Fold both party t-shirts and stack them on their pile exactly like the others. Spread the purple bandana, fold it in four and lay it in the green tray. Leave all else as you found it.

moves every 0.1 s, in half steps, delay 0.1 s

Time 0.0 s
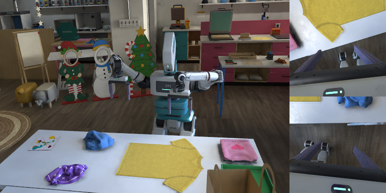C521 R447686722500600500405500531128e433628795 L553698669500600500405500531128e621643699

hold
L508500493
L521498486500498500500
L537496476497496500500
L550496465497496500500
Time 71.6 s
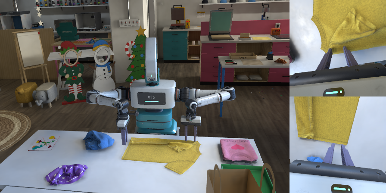C521 R461724621499600500484500401026e406662672 L569738651500600501402500521045e638668681

R499508492 L493468479500530500494
R501506493 L489474471500532500500
R499506494 L487478465500532500500e480474477
R498504496 L485482458500532500495
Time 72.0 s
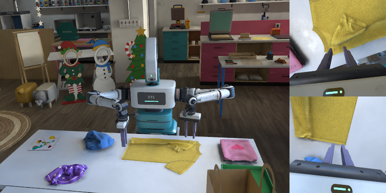C521 R460725619499600500485500401026e407663671 L568730646500600501409500541042e635664678

R500504497 L484484452500532500495
R501504496 L484486449500532500500
R499504494 L482488445500532500497
R498504496 L482490442499530502500
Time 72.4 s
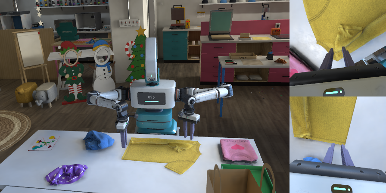C521 R460726618499600500485500401026e407664671 L564726636501600501422500563034e629659671

R498504496 L480492441499530502500
R500504497 L480492441499532502500e466486468
R500504497 L482494442499532502495
R498506496 L483496444498532499500
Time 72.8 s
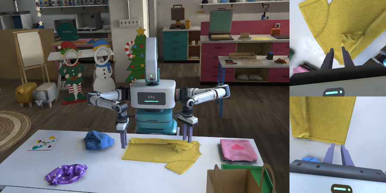C521 R460727617499600500485500401026e408664670 L559724623500600502439499580031e622656664

R498506496 L483500444498532499500
R498506496 L480502441499532502500
R499506494 L480504441499532502500
R499508494 L478506437497532500500e455500467
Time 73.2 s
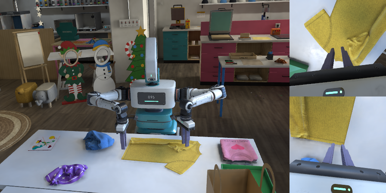C521 R460728616499600500485500401026e408665670 L555724610500600502461499592026e614656656

R499508494 L476506433497532500500e447500467
R499508494e503498500 L475508432500530500500e443508466
R499508494 L475512432500530500500e440512466
R499508494 L476514433497532500500
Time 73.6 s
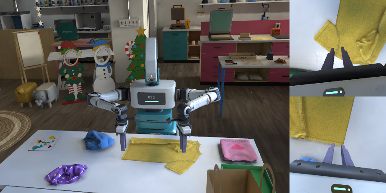C521 R460730615499600500484500401026e408665670 L550725596501600502484498599026e602657649

R499512494 L477514436497532500500
R499514494 L480518441499532502500
R499514494 L482520448499532502500
R499516494 L485522458497532500500
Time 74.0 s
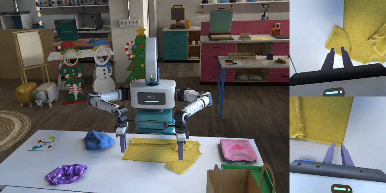C521 R459733614499600500485500401026e409666669 L545729582500600502509498600026e588662642

R498520496 L487528467497530500500
R498530496 L493544477497526500500
R498540496 L497558485498520499500
R500536497 L498554493500512500500
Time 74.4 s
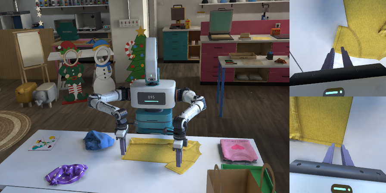C521 R459738613499600500485500401026e409669668 L542736575500600501531499595026e579668639

R500526500 L500538497499506502500
R500512500 L501518498
R500504500 L500506500e498494499
hold
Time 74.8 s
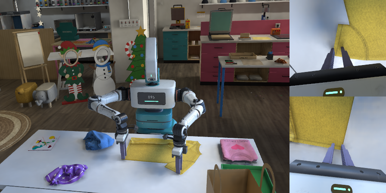C521 R459743613499600500485500401026e409672668 L542744574500600501537499593026e579673638

hold
L500502500500502500500
R500502500 L500504500
R500506500 L500506500
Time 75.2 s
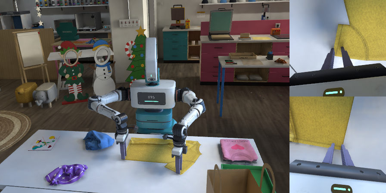C521 R459744613499600500485500401026e409672668 L542744574500600501537499593026e578671638

R500508500
R500506500 L500506500
R500506500 L500508500
R500506500
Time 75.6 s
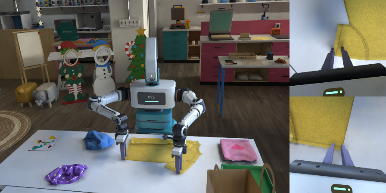C521 R459745613499600500485500401026e409672668 L542744574500600501538499593026e578672638

R500506500
hold
R500508500
R500508500501500498497 L500510500501500498496
L502510501
R500506503500500500493 L500508503500500500492
L502508504
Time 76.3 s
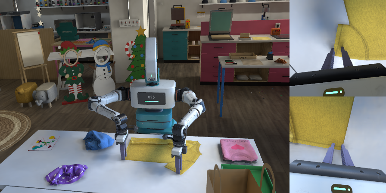C521 R459745613500600500484500401026e409673668 L542744574501600500537499593026e578672638

R500506503500500500490 L502508504503500500497
R500506503 L502508504
R500506503500500500497 L502508504501500498497
R499506504 L503508505
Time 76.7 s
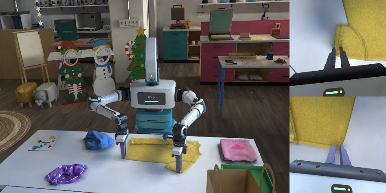C521 R459745613500600500484500401016e408673668 L542744574500600501538499593016e579671639

R499506504502500501493 L502508504500500500493
R501506508502500501493 L502508507502498501493
R501506508500500500495 L504508508
L505506507501500498500
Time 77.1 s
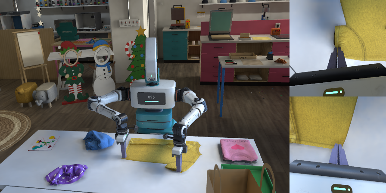C521 R459745614499600500484500401003e408672669 L542744575500600500537500593004e581671639

hold
R499508502 L502506501501500498495
hold
hold
